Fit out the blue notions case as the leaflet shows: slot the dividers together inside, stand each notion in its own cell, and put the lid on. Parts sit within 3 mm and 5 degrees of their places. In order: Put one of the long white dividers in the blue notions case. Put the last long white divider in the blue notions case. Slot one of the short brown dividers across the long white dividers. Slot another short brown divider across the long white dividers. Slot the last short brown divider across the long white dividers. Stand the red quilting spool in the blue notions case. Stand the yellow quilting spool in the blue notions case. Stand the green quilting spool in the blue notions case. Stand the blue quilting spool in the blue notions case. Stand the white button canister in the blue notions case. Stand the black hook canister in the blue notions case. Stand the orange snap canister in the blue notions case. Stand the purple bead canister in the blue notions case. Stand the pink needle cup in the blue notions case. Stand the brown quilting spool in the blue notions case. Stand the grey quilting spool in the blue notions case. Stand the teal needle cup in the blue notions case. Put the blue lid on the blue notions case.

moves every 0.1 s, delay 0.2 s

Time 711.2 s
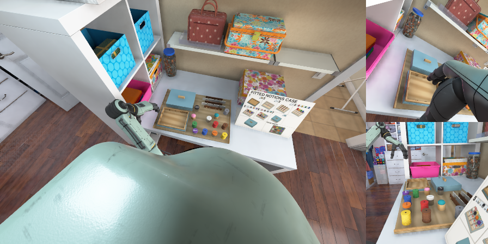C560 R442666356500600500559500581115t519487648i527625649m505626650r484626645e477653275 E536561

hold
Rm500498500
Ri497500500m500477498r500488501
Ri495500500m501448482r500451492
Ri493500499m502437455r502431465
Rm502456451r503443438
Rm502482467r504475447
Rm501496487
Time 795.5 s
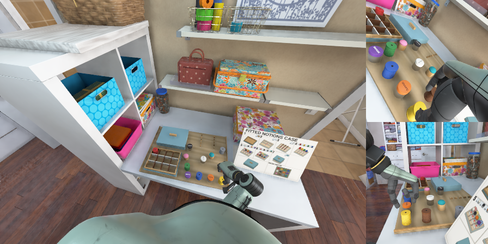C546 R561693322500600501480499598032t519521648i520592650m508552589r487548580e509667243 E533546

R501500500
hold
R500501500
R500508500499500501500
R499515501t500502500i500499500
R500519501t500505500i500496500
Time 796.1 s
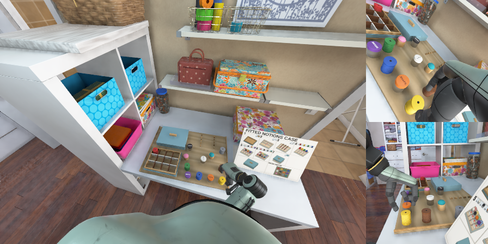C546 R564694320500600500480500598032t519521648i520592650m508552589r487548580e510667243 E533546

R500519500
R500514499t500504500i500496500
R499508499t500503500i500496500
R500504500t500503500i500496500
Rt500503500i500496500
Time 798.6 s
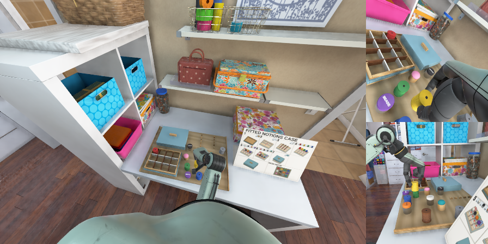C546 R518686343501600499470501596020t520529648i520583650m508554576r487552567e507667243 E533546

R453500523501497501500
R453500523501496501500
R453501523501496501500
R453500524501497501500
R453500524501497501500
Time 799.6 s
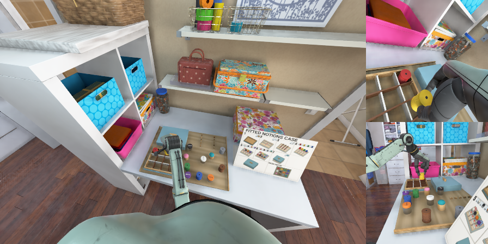C546 R467687367501600500459501591020t520529648i520583650m508554576r487552567e501664265 E533546

R490514506
R497510502
hold
hold
hold
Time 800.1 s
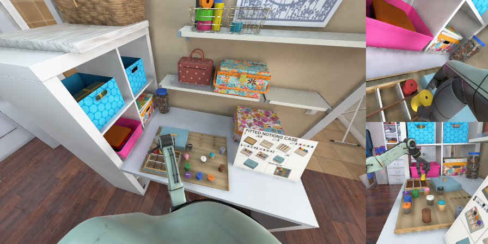C546 R460692371500600499458501591020t520529648i520583650m508554576r487552567e499663268 E533546

R502506500501500500500
R502513499
R501517499
R500517500t500507499i501493499
R500514500t500502500i500498500
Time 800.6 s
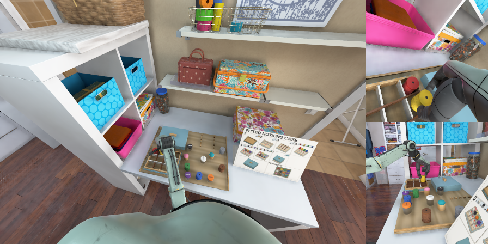C546 R460697371500600500458500591020t520529648i520583650m508554576r487552567e499664266 E533546

R501510500t500499500i500501500
R501506499
Rt500499500
Rt500499500i500501500
Rt500497500i500503500
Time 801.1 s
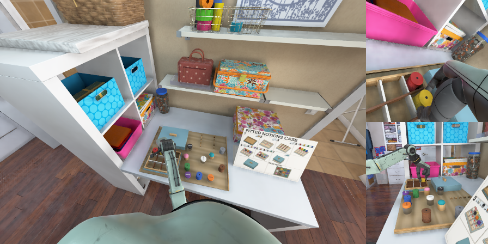C546 R461701371500600500458500591022t519528648i520585650m508554576r487552567e500664265 E533546

R500501500t500492500i500507500m500499504r500498503
Rt500491500i500507500m500498508r500497507
R500501500t500492500i499508500m500498509r500497508
R500500501t500498500i499507500m500500508r500499507
R500493500t500501500m500501505r500500505
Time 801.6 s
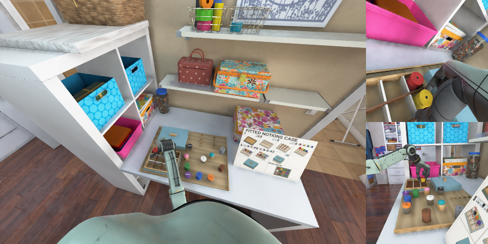C546 R461701371500600501458500591031t519520648i520590650m508552582r487549573e500664265 E533546

R503486498500499501500i500502500m500501503r500500503
R514482492500497501500i500498500
R526484485500496500500i500497500m500500501r500500501
R534489481500494500500m500500501
R539494478499493500500
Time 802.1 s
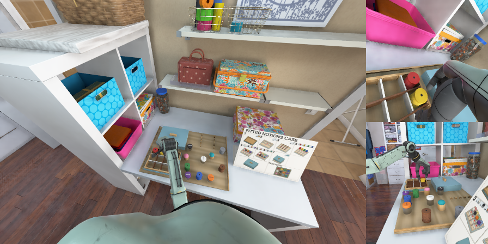C546 R467695367500600501455499589034t519520648i519593650m508552589r487549579e502665262 E533546

R542497476499493500500
R543500475499493499500
R543501475499493499500
R543500476499492500500
R541501477499493500500
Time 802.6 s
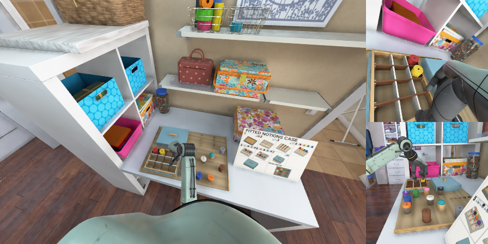C546 R489693354499600501443499582033t519520648i519592650m508552589r487549580e507667251 E533546

R537502479499494499500
R527503485499495499500
R517503490499497499500
R509502495
hold
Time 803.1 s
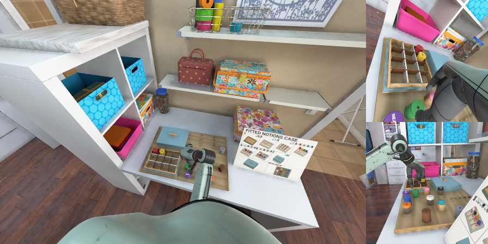C546 R506694344499600501435499576033t519520648i519592650m508552589r487549580e508667247 E533546

hold
hold
R499507500
R499515500t500501500i500499500
R499519500t500504500i500495500
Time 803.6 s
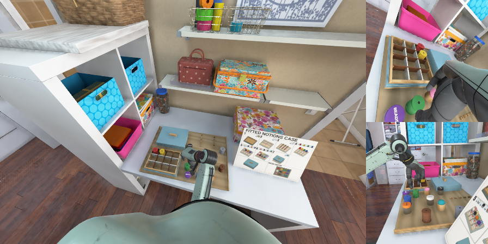C546 R507695344500600500435500576033t519520648i519592650m508552589r487549580e508667247 E533546

R500518500
R500514500t500504500i500496500
R500508500t500503500i500496500
R500504500t500503500i500496500
Rt500503500i500496500
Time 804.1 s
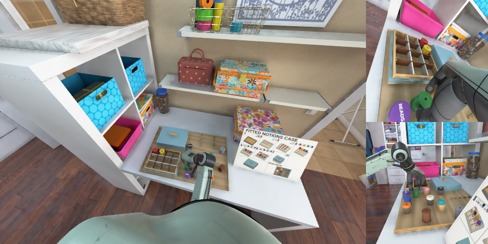C546 R507704344500600500435500576026t519525648i519587650m508552589r487549580e507667244 E533546

Rt500503500i501496500
Rt500503500i501496500
Rt500499500i500499500
Rt500502500i500497500
R500498500t500507499i500494499m500500497r500500497
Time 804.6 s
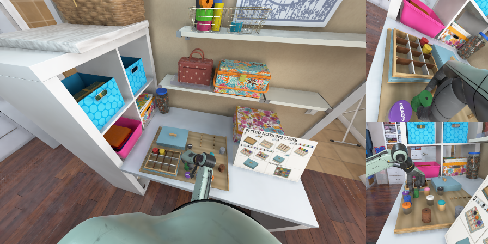C546 R507704344500600500435500576022t520527649i520583650m508552589r487549580e507667244 E533546

R500492500t501510498i501491498m500500496r500500496
R499484501m500500496
R493475505t501510498i501490498m500500496r500500497
R484471511m500500496r500500497
R473479519m500500496r500500497
R464489526m500500496r500501497
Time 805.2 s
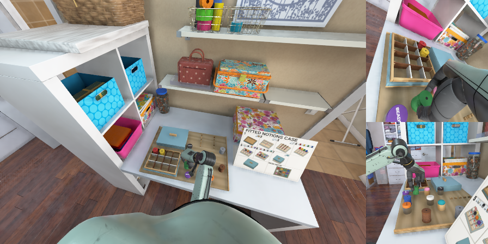C546 R504695346500600500435500576019t520529648i520582650m508552584r487549575e508667249 E533546

R459496529m500500496r500501497
R458499530500499500500
R460500528m500501497r500501497
R464500526
R473502519
